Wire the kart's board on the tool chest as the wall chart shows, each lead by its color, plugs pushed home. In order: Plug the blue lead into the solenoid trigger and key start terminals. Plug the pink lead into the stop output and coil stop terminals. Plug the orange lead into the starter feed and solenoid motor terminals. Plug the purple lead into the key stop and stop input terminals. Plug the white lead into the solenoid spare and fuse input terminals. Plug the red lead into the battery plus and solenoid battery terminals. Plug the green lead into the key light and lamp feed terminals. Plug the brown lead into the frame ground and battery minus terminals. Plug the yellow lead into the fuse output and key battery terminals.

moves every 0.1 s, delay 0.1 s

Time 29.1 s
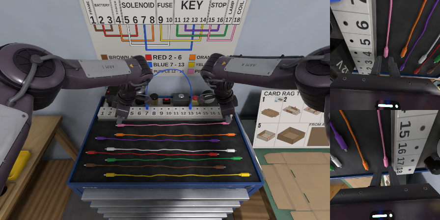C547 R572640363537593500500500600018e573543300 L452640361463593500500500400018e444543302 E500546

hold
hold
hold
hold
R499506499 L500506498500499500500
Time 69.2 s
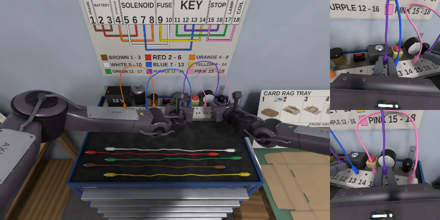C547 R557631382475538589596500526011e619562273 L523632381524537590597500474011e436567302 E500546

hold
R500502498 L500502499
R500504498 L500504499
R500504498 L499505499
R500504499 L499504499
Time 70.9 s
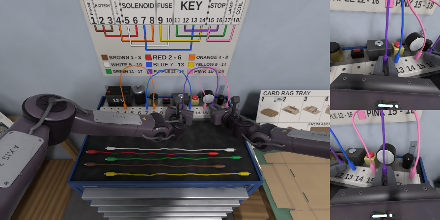C547 R558636382476537590597500526011e617564275 L524637382524537590597500474011e438570303 E500546

hold
hold
hold
hold
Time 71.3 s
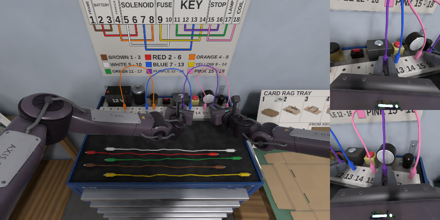C547 R557636381476538589597500526011e617564274 L523636381524538589596500473011e437569301 E500546

hold
R499498498 L498498499
R499499498501500500510 L498500499501499500510
R499500498501500500507 L498500499501499500507
hold
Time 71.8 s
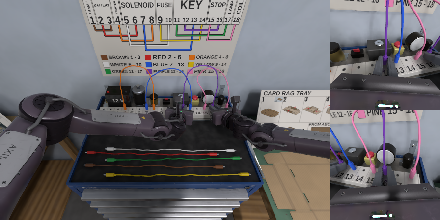C547 R557636381476537590597500526011e617564274 L523637381524538590597500474011e438570302 E500546

hold
hold
L500500498
R500499497 L500499497
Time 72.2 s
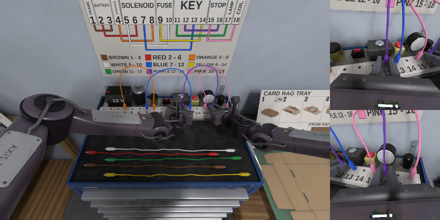C547 R558636381476537590597500526018e617564274 L523637382524537590597500474018e438570302 E500546

R502495490 L497495489
R504491482499500499500 L493491481499501500500
R504489478496497496500 L491489478496504504500
R503489478494493491500 L490490478494507509500
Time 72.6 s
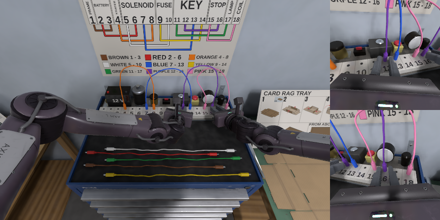C547 R559634375475540588596498528018e621562269 L521634375525540588596502472018e432567301 E500546

R502491479492491489500 L487491480492509511500
R502493480490490488500e508491486 L485493481490509512500
R502494480490490487500 L481494481490509513500
R503495479490490487500 L478495480490510513500
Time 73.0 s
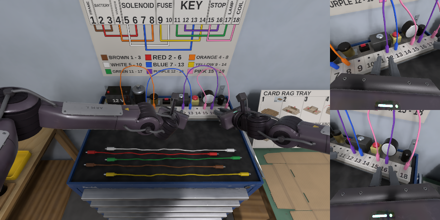C547 R561630366472556578590486542018e626556261 L515631367528556578590514458018e422562300 E500546

R502495479490490487500 L474495480490510513500
R502495479490490487500 L470496479490510514500
R502497479490490487500 L467497479490510514500e484481494
R502498479489490486500 L465499479489510513500e484481493
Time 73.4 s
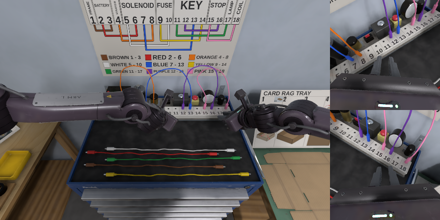C547 R562629358474572564578477558018e627552259 L503629358526572564578524442018e414555297 E500546

R502500478489491486500 L462501479489510513500
R502501478490491487500 L460501479490510513500
R502502479490490487500 L459502479490510513500
R502502479490490487500 L459503479489510514500
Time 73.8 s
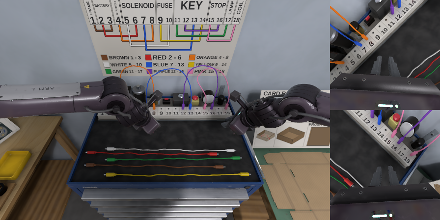C547 R564630348481585548563472573018e626548262 L486630349519585549562528427018e405549291 E500546

R502504479490490487500 L459505480489510514500
R502505480490490487500 L460505481490509513500
R503505482490490487500 L461506482490509513500
R503505482490490487500 L464506483490510513500
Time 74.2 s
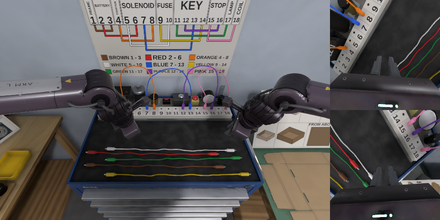C547 R565632340493594533545474585018e622544268 L469632341507594533545527415018e400545287 E500546

R503506483490491487500 L466506484490510513500e503491500
R503507485490491487500e478489525 L469506485490510514500
R503506487490490487500 L474507487490510514500
R503506488490490487500 L477507489490510513500e518489510
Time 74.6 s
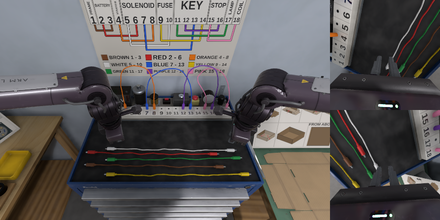C547 R567635334506598520530479593018e616541275 L457635336494598520528521406018e401542287 E500546

R503507490490490487500e470490526 L480507490490510513500e523484511
R503506492490490487500 L484505492490509513500e528483513
R503505493490491487500 L488505493490509513500e533487515
R503506494491491487500e466496523 L491505495491510513500e537489515
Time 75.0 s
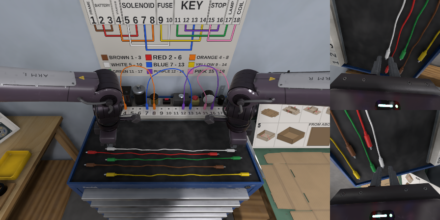C547 R568638331524597507511490599018e605536285 L449638332476597507511510401018e410536291 E500546

R503505496492492489500e469497519 L494505496492508511500e533495513
R502504498494494492500e476500514 L497504498494506508500
R501502498497497496500
R500500498
